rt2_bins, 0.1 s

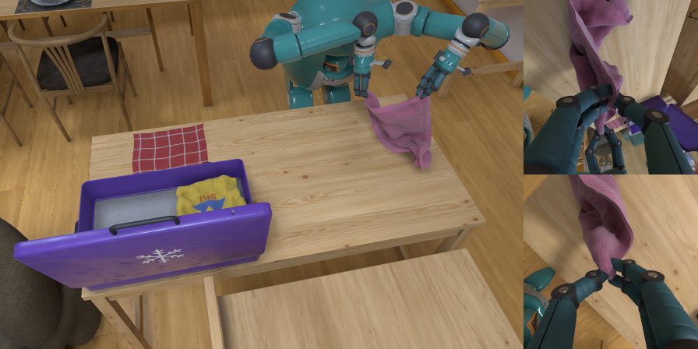R 433 -53 218, 14 13 -98, 78 -63 3, 0, tips 0 -9 146, 12 5 148, -12 3 146. L 501 120 240, 17 -49 -85, 89 -29 35, 0, tips 0 7 145, 12 -4 146, -12 -3 147. Base. Camera 1362 -614 1097, -60 14 -79, 22 98 1

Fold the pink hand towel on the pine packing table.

0 131 122 134 129 126 138 255 128 128 128 128 128 128 128 128 128 128 126 133 127 129 133 255 128 128 128 128 128 128 128 128 128 128 128 128
